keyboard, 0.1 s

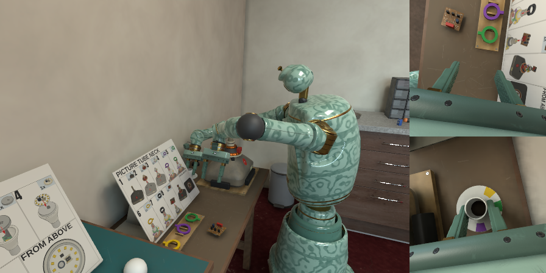R -81 642 1367, -19 86 -48, -92 1 38, 34. L 30 513 1035, -21 91 -37, -89 -2 46, 65. Base. Camera 665, 0 30 95, 100 0 0

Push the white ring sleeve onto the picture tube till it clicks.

R> x10 L> a7 f4 s10 q4
